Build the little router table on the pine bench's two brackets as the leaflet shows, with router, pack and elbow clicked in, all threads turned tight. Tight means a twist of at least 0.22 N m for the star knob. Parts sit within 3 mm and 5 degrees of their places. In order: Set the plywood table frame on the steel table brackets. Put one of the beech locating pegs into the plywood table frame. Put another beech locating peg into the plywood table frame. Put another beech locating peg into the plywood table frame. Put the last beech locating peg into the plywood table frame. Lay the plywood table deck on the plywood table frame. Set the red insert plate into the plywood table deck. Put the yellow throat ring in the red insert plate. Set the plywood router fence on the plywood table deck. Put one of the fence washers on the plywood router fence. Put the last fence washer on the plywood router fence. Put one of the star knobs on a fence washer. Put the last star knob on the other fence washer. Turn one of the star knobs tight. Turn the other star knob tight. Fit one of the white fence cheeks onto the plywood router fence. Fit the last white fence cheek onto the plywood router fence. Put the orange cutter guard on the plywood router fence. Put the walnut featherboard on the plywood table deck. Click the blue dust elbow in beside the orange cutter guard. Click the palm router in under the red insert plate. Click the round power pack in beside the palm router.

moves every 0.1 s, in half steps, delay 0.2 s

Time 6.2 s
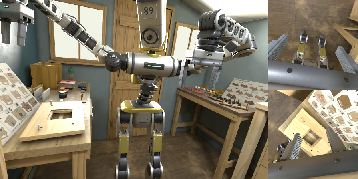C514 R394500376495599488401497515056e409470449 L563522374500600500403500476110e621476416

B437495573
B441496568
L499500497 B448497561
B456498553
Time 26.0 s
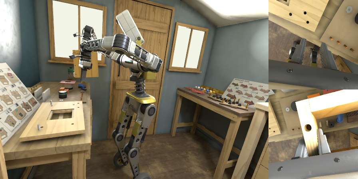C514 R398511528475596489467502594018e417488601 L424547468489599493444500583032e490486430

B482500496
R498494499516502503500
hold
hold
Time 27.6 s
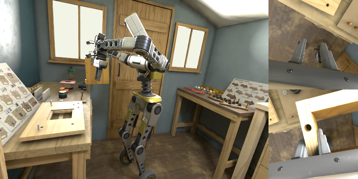C514 R422527517473596489471503596018e420488592 L450541454489599493445499584032e517485420

R571544435e492490406 L566478419e584506465
R570544437516498503500e498492400 L566476419e584510472
R570544437516498501500e503496398 L563478422e579512479
R570546437e510502396 L557478426e571512484
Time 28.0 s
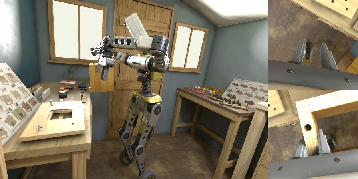C514 R435538504474596489471503596018e418488572 L462537439489599493445499584032e536486413

R568548437516498503500e517506396 L548484440e556512490
R564550435e524514398 L536486455e541510493
R557552433516498503500e531520405 L521492476e520504496
R551556433e536526409
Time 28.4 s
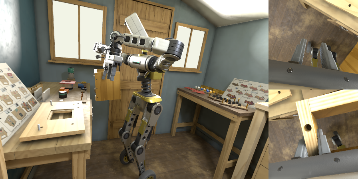C514 R449549489475596491470501595018e421491550 L473533424489599493445499584032e549489411

R542560432513498505500e535530421
R534562431513498505500e539534429
R523564432513498505500e544536435
R514562435513498505500e541536448
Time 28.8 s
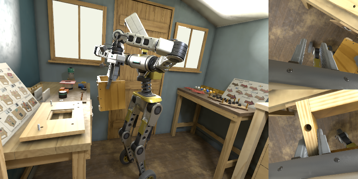C514 R460564474475596491469500595018e429500532 L475532422489599493445500584032e550489410

R506550445e533532459
R498536461e526522473 Le500498500
R498516482513500505500e514506484
R496502499e504500493
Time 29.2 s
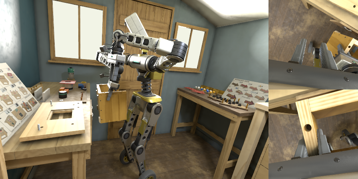C514 R463577460475596491467501595018e437508522 L475532422489599493445500584032e550488410

R497488503e500492500
Re500490500
Re500490500
Re500490500
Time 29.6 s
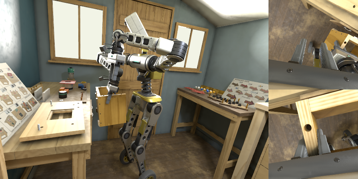C514 R462579458475596491467500594018e437509522 L475532422489599493445500584032e550489410

Re501488498
Re503488499 L499498502
Re503488499
Re503488499
Re503488499
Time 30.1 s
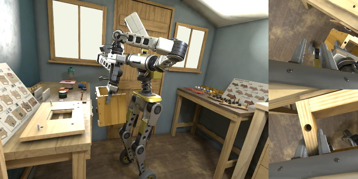C514 R462580458475596491467500595018e437509522 L474532422489599493445500584032e550489410

Re503488499
Re503488499
hold
R501492504514500503500
R497508508511500504500 L502504505506506506500
R487536513509502510500 L507514511518514515500
R482556517507502515500 L506524521530522523500
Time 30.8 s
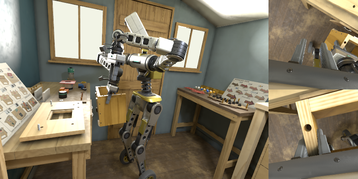C514 R461582459475596491468500595018e437510522 L475533423486599497448495585032e551489410

R481556519509502516500 L496530530538532530500
R484544516513502513500 L479528543540538531500
R486526510 L461524552541542529500
R489514502513502505500 L443522561537544528500
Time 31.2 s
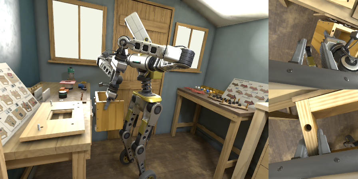C514 R458594461468594490469500595018e437516522 L473538429471592525470466589032e560498409

R487510500 L430522569533544528500e443516493
R491510501 L424520573527542526500
R494510504 L422518573519536524500
R501512504 L420518572514532522500
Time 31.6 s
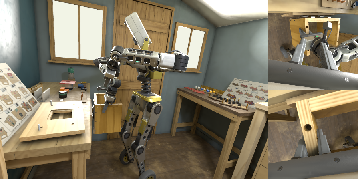C514 R455598460468594491470499595018e438519522 L459543443468576557507442581032e549503408

R501510504e504504501 L420520572509528522500
R501506504e502500501 L423520571504524520500e411522520
Re504496499 L424520569500522517500e411514526
Re503492499 L422520568494520517500e411512533
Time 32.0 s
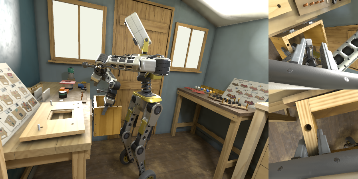C514 R455602460468594490470499595018e438522522 L442548459471566569533439572032e529509411

Re502490501 L425528570490518516500e412514540
Re503490499 L428532568484518516500e414508547
Re503490499 L429536566476516515500e415498556
Re503490499 L432542563464516511500e415486564
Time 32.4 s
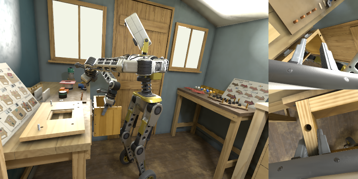C514 R455602460468594491470499595018e438522522 L425553474474567569550449569032e510511419

Re503490499 L439548560452518509500e415476576
Re503490499 L452552547446518505500e423468582
Re503490499 L471554530441514501500e437464580
Re505490498 L487548513444510498500e453468569
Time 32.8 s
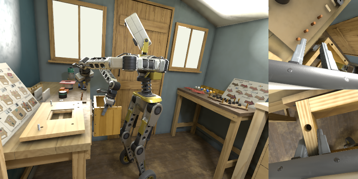C514 R455602460468594491469499595018e438522522 L411565488478587544564479574032e492507435

Re503490499 L498538499454506497500e467476554
Re503492499 L500524494472504497500e480484533
Re502492501 L501510496488502498500e491494514
Re502492501 Le497498501
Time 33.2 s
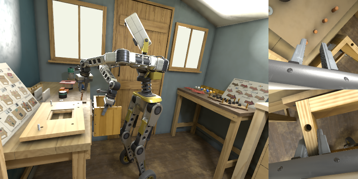C514 R455602460468594491469499595018e438522522 L410573488481597518567499574032e484502447

Re502492501
Re502492501
hold
hold
R501508504 L500512494
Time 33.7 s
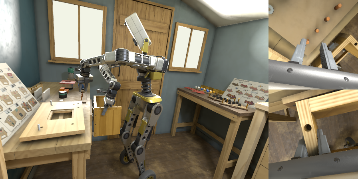C514 R455602460467594491470499595018e439522522 L410573488481597518567499574032e484502448

R502524505 L501524485497500501500
R502536507 L500532481
R500544506 L498534482
R496546505 L493542489
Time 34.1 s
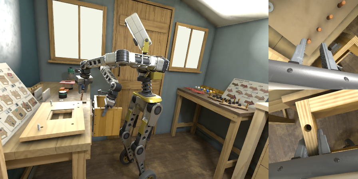C514 R456603460464593493469496595018e441523520 L411576486481597517567501574032e484504447

L493546496
L499526504
hold
hold
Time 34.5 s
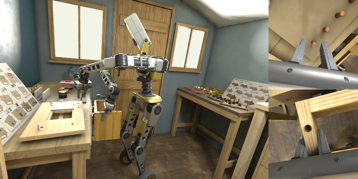C514 R456611461469595490470500595018e440527522 L409585485481597517567500574032e483510448

L500500500500500500468
hold
hold
hold
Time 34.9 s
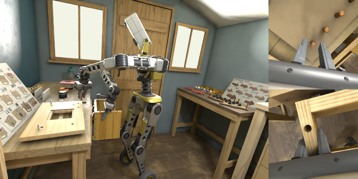C514 R456610461468595491470499596018e440527522 L409585484481597517567500574009e483510448

L500498500
L500484500
L500472500
L500478500
hold
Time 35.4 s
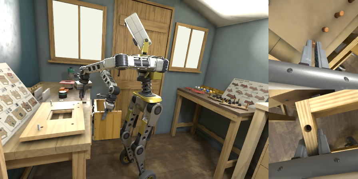C514 R456610461468595491470499596018e440527522 L409582484481597517567500574009e484508447

hold
hold
R503480503
R508468503511500504500
R508458501512500502500
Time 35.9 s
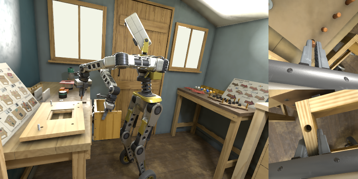C514 R456610461468594491470499596018e440527522 L409581484481597517567500574009e484508447

R508452496
R506450494509498503500e496472501
R506450494e496470501 Le497490501
R504452495511498504500e500470500 L502498501
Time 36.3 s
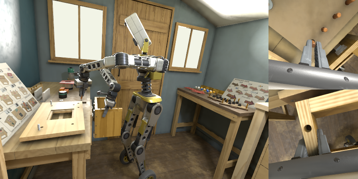C514 R457603459469595492470499595018e439523521 L409581484481597517567500574009e484508447

R504454495511498504500e503468499
R504472499e503480499
Re505486498
Re503492499
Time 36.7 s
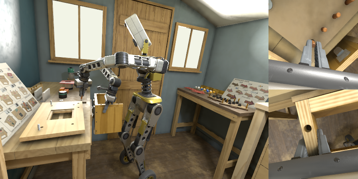C514 R458594458470595491468499595018e438519521 L409581484481597517567500574009e484507448

Re504490499
hold
hold
R496500501
